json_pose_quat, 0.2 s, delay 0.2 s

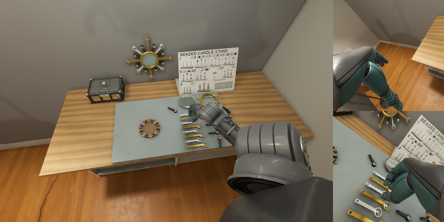R 223 -542 124, 1 1 -100, 51 -86 0, 16, tips 15 31 125, 24 62 125, 6 62 125, -10 40 66. L 548 119 442, 0 0 -100, -100 0 0, 96, tips 15 12 123, 21 -106 124, 4 -106 125, -13 -107 122. Base. Head -68 54. Camera 188 -68 815, 22 -55 -81, -93 -38 0
{"right": {"position": [0.223, -0.542, 0.124], "rotation": [0.001, -0.964, -0.266, -0.005], "gripper": 0.016, "thumb": [0.015, 0.031, 0.125], "index": [0.024, 0.062, 0.125], "middle": [0.006, 0.062, 0.125], "ring": [-0.010, 0.040, 0.066]}, "left": {"position": [0.548, 0.119, 0.442], "rotation": [0.000, 0.707, -0.707, 0.000], "gripper": 0.096, "thumb": [0.015, 0.012, 0.123], "index": [0.021, -0.106, 0.124], "middle": [0.004, -0.106, 0.125], "ring": [-0.013, -0.107, 0.122]}, "base": [0.000, 0.000, 0.000], "head": [-1.184, 0.940]}

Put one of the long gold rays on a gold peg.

{"right": {"position": [0.224, -0.542, 0.114]}}
